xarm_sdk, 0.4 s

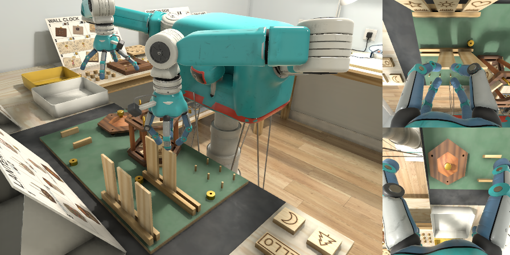R 364 -241 207, -1 0 -100, 72 -69 -1, 126, tips 0 -94 108, 94 0 109, 0 92 111, -94 0 109. L 467 206 170, -1 0 -100, 72 -70 -1, 30, tips 0 22 123, 22 0 123, 0 -22 123, -22 0 123. Base. Camera 836 662 524, -61 -63 -48, -73 68 2
right.set_servo_cartesian([364.2, -240.6, 206.6, -179.7, 0.6, 46.3])
right.set_gripper_position(850)
right.move_thumb(0.0, -93.5, 108.4)
right.move_index(94.4, 0.0, 109.3)
right.move_middle(0.0, 92.1, 110.5)
right.move_ring(-94.3, 0.0, 109.2)
left.set_servo_cartesian([467.5, 205.5, 170.4, -179.6, 0.2, 45.8])
left.set_gripper_position(204)
left.move_thumb(0.0, 21.9, 122.8)
left.move_index(21.6, 0.0, 122.8)
left.move_middle(0.0, -21.8, 122.9)
left.move_ring(-21.6, 0.0, 122.6)
base.move(0.0, 0.0, 0.0)

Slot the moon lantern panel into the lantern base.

right.set_servo_cartesian([364.0, -240.6, 206.6, -179.7, 0.6, 46.3])
right.move_thumb(0.0, -93.6, 108.3)
right.move_index(94.8, 0.0, 108.7)
right.move_middle(0.0, 94.0, 108.8)
right.move_ring(-94.6, 0.0, 108.8)
left.set_servo_cartesian([467.3, 206.2, 143.7, -179.6, 0.2, 45.8])
left.set_gripper_position(205)
left.move_thumb(0.0, 22.1, 122.8)
left.move_index(22.4, 0.0, 122.8)
left.move_middle(0.0, -21.9, 122.9)
left.move_ring(-21.5, 0.0, 122.6)
